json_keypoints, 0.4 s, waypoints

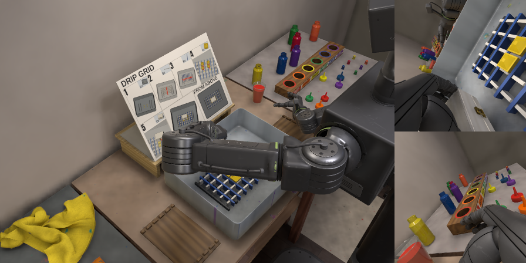R 485 -347 75, 94 0 -34, 0 -100 0, 81, tips 13 -10 103, 18 89 104, 4 90 106, -10 90 102, -24 88 85. L 505 50 86, 31 -6 -95, 3 100 -5, 81, tips 13 8 104, 17 -89 104, 3 -86 105, -11 -86 102, -23 -82 89. Base. Camera -100 756 1060, 50 -51 -70, -71 -70 0
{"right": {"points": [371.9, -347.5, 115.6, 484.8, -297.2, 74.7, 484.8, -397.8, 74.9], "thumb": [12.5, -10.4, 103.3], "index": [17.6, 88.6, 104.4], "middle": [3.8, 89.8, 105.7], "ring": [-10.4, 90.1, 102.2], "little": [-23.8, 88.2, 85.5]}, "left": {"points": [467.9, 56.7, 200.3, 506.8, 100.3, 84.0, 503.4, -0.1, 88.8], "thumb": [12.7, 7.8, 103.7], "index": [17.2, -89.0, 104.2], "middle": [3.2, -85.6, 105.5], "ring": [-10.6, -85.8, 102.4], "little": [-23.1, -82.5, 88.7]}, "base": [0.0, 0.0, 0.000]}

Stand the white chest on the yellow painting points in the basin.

{"right": {"points": [371.8, -351.0, 127.6, 482.9, -295.2, 89.2, 486.9, -395.7, 86.5], "thumb": [12.5, -4.8, 104.8], "index": [17.6, 86.1, 105.4], "middle": [3.8, 88.4, 105.7], "ring": [-10.4, 86.6, 102.2], "little": [-23.8, 85.7, 87.0]}, "left": {"points": [468.1, 60.3, 209.1, 505.9, 93.8, 91.8, 502.9, 6.6, 98.6], "thumb": [10.7, -2.2, 105.7], "index": [16.9, -82.6, 106.1], "middle": [3.4, -81.2, 105.6], "ring": [-10.3, -83.1, 102.3], "little": [-23.9, -83.3, 88.2]}, "base": [0.1, 0.0, 0.000]}
